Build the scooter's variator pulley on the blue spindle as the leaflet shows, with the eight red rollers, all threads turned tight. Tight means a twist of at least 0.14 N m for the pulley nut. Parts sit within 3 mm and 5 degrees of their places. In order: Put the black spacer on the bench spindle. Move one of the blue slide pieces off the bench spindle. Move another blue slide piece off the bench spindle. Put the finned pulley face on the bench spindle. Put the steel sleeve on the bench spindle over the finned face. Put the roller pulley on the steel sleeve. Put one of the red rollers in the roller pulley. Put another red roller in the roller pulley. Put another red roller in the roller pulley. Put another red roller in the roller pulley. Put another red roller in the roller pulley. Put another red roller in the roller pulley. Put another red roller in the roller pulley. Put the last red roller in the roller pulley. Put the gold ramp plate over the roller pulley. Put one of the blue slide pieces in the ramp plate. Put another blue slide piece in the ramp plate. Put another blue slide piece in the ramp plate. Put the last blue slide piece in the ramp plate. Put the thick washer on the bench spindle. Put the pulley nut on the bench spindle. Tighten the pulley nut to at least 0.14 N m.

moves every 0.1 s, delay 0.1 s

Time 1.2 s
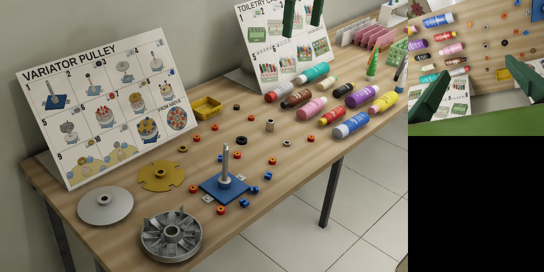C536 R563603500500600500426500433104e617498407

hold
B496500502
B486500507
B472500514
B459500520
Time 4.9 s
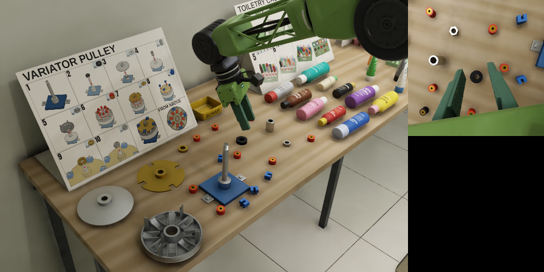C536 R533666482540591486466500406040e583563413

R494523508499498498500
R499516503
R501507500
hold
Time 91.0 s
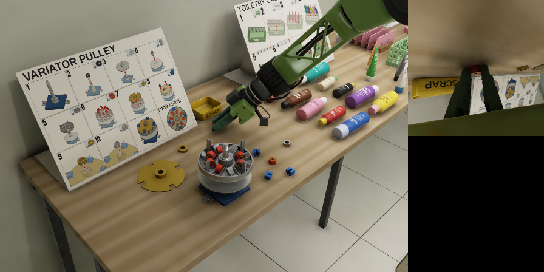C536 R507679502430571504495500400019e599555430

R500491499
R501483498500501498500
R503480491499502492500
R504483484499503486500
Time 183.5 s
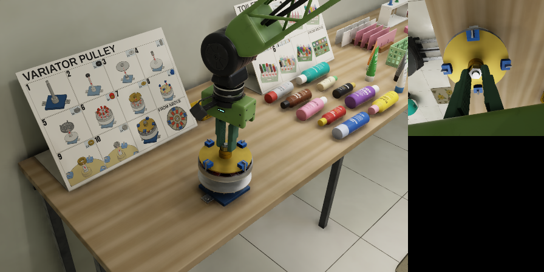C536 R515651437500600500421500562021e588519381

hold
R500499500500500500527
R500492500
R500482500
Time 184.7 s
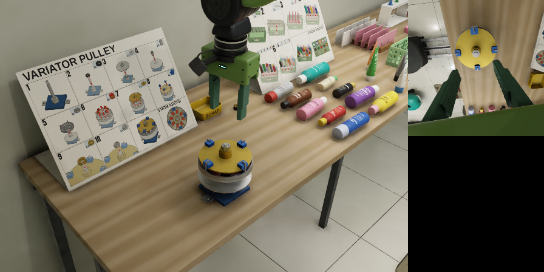C536 R515626437500600500422500562060e596510374

hold
hold
hold
hold
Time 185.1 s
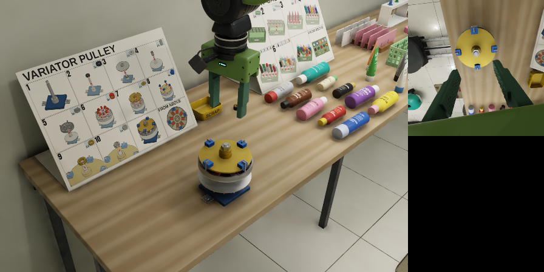C536 R515625437500600500422500562060e596509374

hold
hold
hold
hold
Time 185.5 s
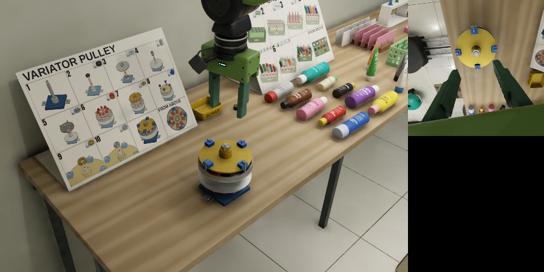C536 R515625437500600500422500562060e596509374

done
